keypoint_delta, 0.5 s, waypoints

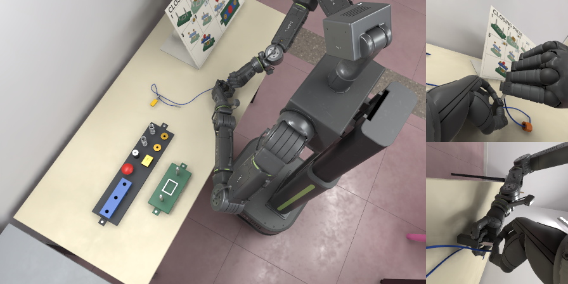R 153 1214 708, -78 59 23, -34 -9 -94, 0, tips 15 33 91, 16 43 92, 6 37 53, -9 36 47, -18 35 43. L 162 1260 715, 56 39 74, 79 4 -61, 7, tips 15 -25 91, 16 -51 92, 5 -38 52, -9 -36 47, -18 -36 43. Base. Camera 1292, 7 94 35, 100 -8 0

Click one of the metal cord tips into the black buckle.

R497506502499500499499500499t500506496i501493495r500499501l500500500 L500499500494500504505501496t501491496i501510495m500500500r501502501l501501500 B500500500
